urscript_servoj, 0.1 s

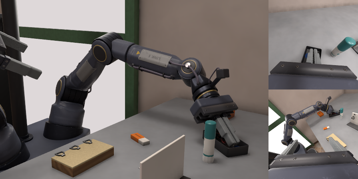R joints 15 -1 -11 79 43 103 109, 384 -276 233, 23 85 -47, 83 -42 -35, 110. L joints -30 62 -41 47 -128 -39 -48, 776 0 31, 67 -42 -62, -53 -85 0, 3. Torso joints 280. Camera 936 -723 340, -51 82 -25, 85 53 1
servoj([0.2653, -0.0116, -0.1910, 1.3834, 0.7564, 1.7917, 1.9049]) # right
rq_move(0) # right
servoj([-0.5292, 1.0738, -0.7235, 0.8204, -2.2359, -0.6802, -0.8301]) # left
rq_move(248) # left
set_torso([0.280])

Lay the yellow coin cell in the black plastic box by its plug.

servoj([-0.5249, 1.0792, -0.7182, 0.8222, -2.2310, -0.6720, -0.8386]) # left
rq_move(255) # left
